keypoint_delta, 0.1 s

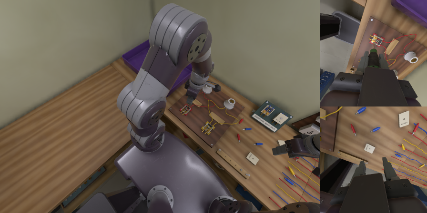R 517 577 94, 1 100 0, 99 -1 -17, 52. L 162 585 366, 1 100 0, 51 0 86, 30. Base. Camera 749, 0 88 48, 100 0 0

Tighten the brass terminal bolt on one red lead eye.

L501503500484500497515499505 B500500500
